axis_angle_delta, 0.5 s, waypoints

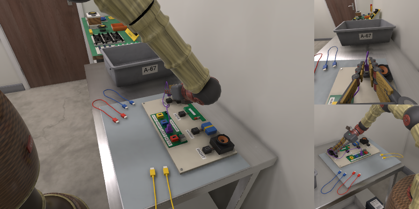R 741 75 79, -1 87 -50, 100 1 0, 14. Camera 442 -543 507, 29 75 -59, 93 -36 0

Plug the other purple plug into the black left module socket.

position: -0.2 -0.1 -1.1; rotation: -0.98 -0.20 0.06 1.7; gripper: 0.0
